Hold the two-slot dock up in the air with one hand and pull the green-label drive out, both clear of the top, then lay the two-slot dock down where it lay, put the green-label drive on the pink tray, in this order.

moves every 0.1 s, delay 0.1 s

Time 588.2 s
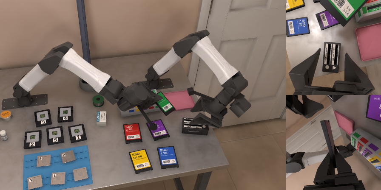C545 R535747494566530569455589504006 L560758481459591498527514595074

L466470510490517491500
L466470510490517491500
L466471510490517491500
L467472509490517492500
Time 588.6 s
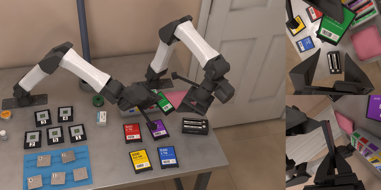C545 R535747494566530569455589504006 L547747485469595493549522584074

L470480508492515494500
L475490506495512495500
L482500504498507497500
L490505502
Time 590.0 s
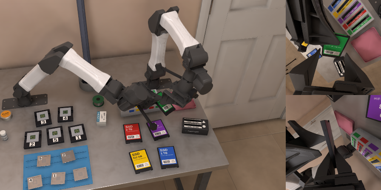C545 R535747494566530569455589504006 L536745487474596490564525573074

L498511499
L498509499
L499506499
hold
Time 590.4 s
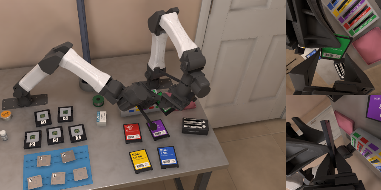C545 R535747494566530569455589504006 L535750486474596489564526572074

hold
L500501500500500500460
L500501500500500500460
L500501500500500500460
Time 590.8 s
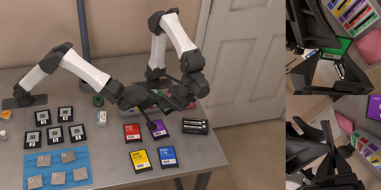C545 R535747494566530569455589504006 L535750486474596489564526572069

L500502501501500499490
L500501500501500499490
L501501500500500499490
hold
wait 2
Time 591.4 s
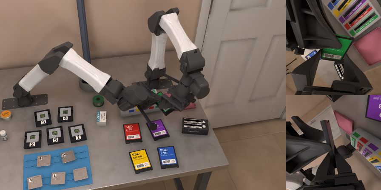C545 R534747494565530569455589504006 L535750486474596489564526572069

hold
R501498500499500499521
hold
R501499499
hold
R498498497 L502501502501499499500
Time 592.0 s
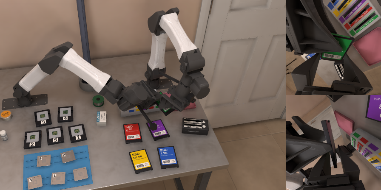C545 R535747494566530569455589504027 L535750486474596489564526572069

R494496492 L504503505501498499500
R484492487500500499540 L506505509501495497500
R472487480500500500540 L510507515501490495500
R462483481500500500540 L513509520501485493500
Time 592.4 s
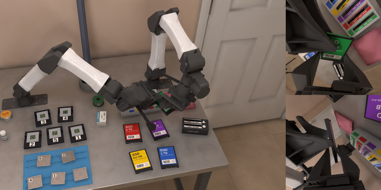C545 R531745490566530569456590504038 L537752489477597489562523575069

R455480489500499500526 L514510522502482492500
R457482496 L514510523503480491500
R466487500 L514511523503480491500
R479492501500500500500 L514511524502480491500
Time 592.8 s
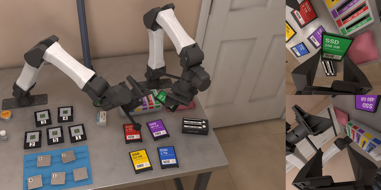C545 R515738486566530569456590503075 L542756497491599488544515588069

L514511524502480490500
R496498502 L514511523502480490500
L514510523503480491500
L514511524503479491500
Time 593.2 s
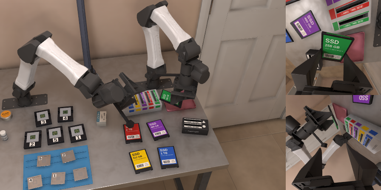C545 R512737487566530569456590503075 L548760506507599490522508597069

L514511524502479490500
L514514523502480490500
L515518522502481491500
L513519519502484492500
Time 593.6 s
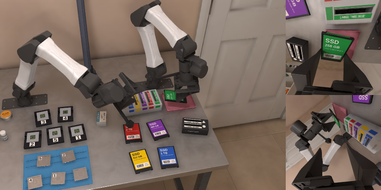C545 R512737487566530569456590503075 L554764515521598497496504600069

L509516514501488494500
L505511509501492497500
L503506504
L502502501500499499500
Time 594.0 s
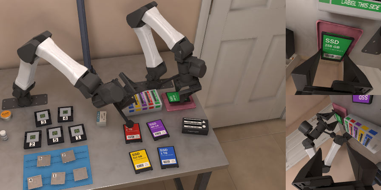C545 R512737487566530569456590503075 L557770519527596502482503598069

hold
L500500500
hold
L501502501
L503507502502500499500
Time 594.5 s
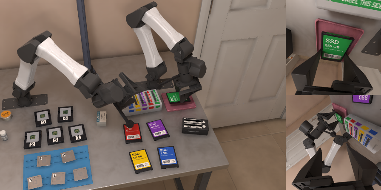C545 R512737487566530569456590503075 L557770520527596502482503598069

L504511502503500499500
L503514503503500499500
L502513502
L501509501
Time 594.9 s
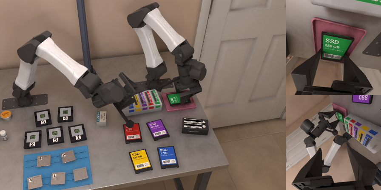C545 R512737487566530569456590503075 L558774521528596505482500598069

L501506499501501499510
hold
L500503501501500500500
hold
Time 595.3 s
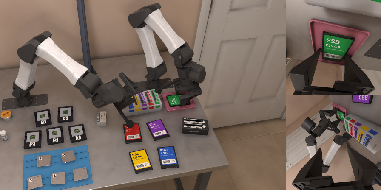C545 R512737487566530569456590503075 L558776520529596505483500599075

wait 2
L500496501
L500487501
L501470500
L501457500
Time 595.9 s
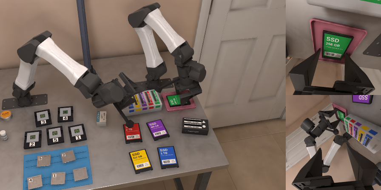C545 R512737487566530569456590503075 L558771520529596506483500598075

L500455500
L499464501
L499478502
hold
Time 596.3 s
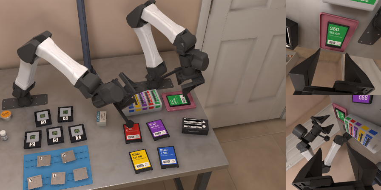C545 R512737487566530569456590503075 L558757520529596506482500598075

hold
hold
hold
hold
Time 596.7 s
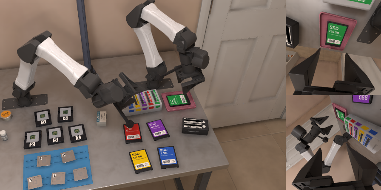C545 R512737487566530569456590503075 L558757521529596506482499598075

hold
hold
hold
hold
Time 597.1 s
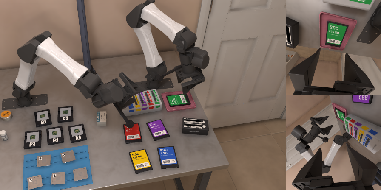C545 R512737487566530569456590503075 L558757521529596506482499598075

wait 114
L500500500
done
